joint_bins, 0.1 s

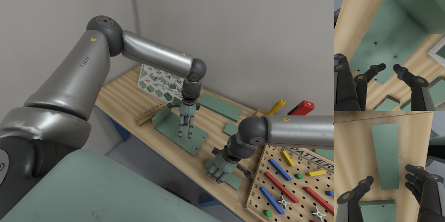R joints 101 25 -120 128 -64 -7 21, 366 -108 42, 0 -1 -100, -98 21 0, 73, tips 0 -46 145, 23 45 147, 0 45 147, -23 45 147. L joints 105 24 -115 103 -69 10 7, 509 109 97, -1 0 -100, 95 33 -1, 16, tips 0 18 145, 23 -98 133, 0 -16 147, -23 -102 129. Torso joints 716. Base. Camera 125 33 638, 57 27 -77, 43 -90 0

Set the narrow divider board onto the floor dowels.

125 127 127 126 129 126 127 149 128 128 128 128 128 128 128 128 128 128 128 128 128 128 128 128 128 128 128 33 128 128 128 128 128 128 128 128 128 128 128 128 128 128 128 128
